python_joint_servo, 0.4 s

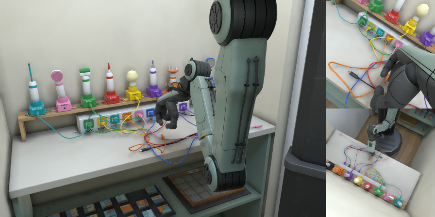R joints 46 -1 138 21 -106 -6, 411 -200 88, 3 19 -98, 91 -42 -5, 13, tips 22 33 129, 24 78 131, 8 52 90, -14 49 80. Torso joints 664. Base. Camera -127 633 533, 51 -79 -35, -84 -54 -2
arm.servo_j([0.800, -0.011, 2.410, 0.362, -1.859, -0.102])
arm.gripper.move(0.013)
arm.move_thumb(0.022, 0.033, 0.129)
arm.move_index(0.024, 0.078, 0.131)
arm.move_middle(0.008, 0.052, 0.090)
arm.move_ring(-0.014, 0.049, 0.080)
torso.move(0.664)
base.move(0.000, 0.000, 0.000)

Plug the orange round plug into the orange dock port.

arm.servo_j([0.685, 0.003, 2.386, 0.068, -1.880, 0.329])
arm.gripper.move(0.012)
arm.move_thumb(0.022, 0.035, 0.129)
arm.move_index(0.024, 0.076, 0.130)
arm.move_middle(0.008, 0.053, 0.090)
arm.move_ring(-0.014, 0.049, 0.079)
